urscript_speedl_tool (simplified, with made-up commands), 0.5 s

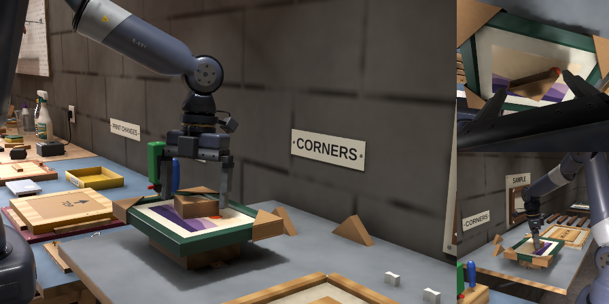R -62 252 877, -6 99 -11, 90 1 -43, 110. Base. Camera 1323, 0 19 98, 100 0 0

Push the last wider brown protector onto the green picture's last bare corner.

speedl(in_tool([0.004, 0.000, 0.020, -0.01, 0.00, -0.01]), a=5)
rq_move(43)
set_base([0.000, 0.000, 0.000])
